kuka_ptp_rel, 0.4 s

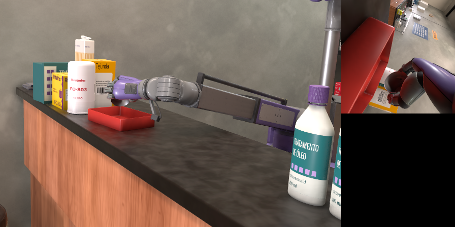R joints -57 103 288 -80 -82 2, 653 517 1302, 47 -83 -28, 88 45 14, 50, tips 15 13 123, 21 81 123, 4 76 123, -13 73 119, -27 75 108. Torso joints 685. Camera 190 1822 1520, 21 -96 -19, -97 -22 5

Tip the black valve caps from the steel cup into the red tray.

PTP_REL {A1 2.17, A2 6.41, A3 -69.1, A4 12.64, A5 2.09, A6 -3.81}
GRIP(35.7)
